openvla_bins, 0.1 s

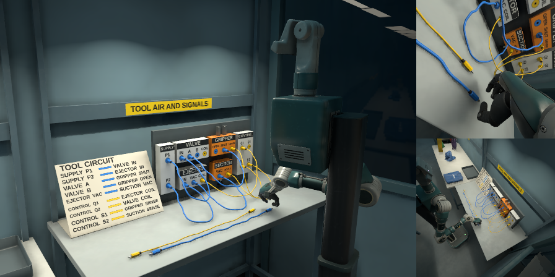R 294 310 1584, 29 82 49, -66 -20 72, 14, tips 17 27 107, 17 67 108, 6 43 74, -10 40 66, -22 39 59. Base. Camera 661, 1 -98 -21

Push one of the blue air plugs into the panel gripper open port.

128 128 128 128 128 128 36 128 128 128 128 128 128 128 128 128 128 128 128 128 128 128 128 128 128
